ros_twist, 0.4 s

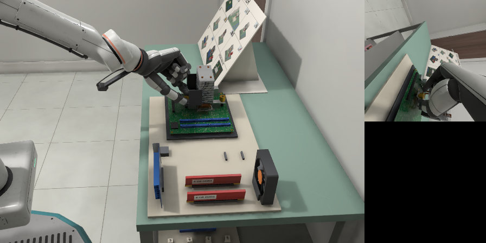R 657 96 66, 64 -24 -73, 38 92 3, 13, tips 21 41 176, 22 89 178, 10 63 95, -14 59 84, -31 57 76. Base. Camera 427 -814 644, 19 79 -58, 97 -24 0

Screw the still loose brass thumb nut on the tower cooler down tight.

twist: {linear: {x: -0.001, y: -0.005, z: 0.001}, angular: {x: 0.04, y: 0.17, z: 0.90}}
gripper: {position: 0.011}
thumb: {thumb_x: 0.001, thumb_y: 0.004, thumb_z: 0.000}
index: {index_x: 0.000, index_y: 0.000, index_z: 0.000}
middle: {middle_x: -0.001, middle_y: 0.000, middle_z: 0.009}
ring: {ring_x: 0.000, ring_y: 0.000, ring_z: 0.013}
little: {little_x: 0.002, little_y: -0.002, little_z: 0.008}
cmd_vel: {linear: {x: 0.000, y: 0.000}, angular: {z: 0.000}}
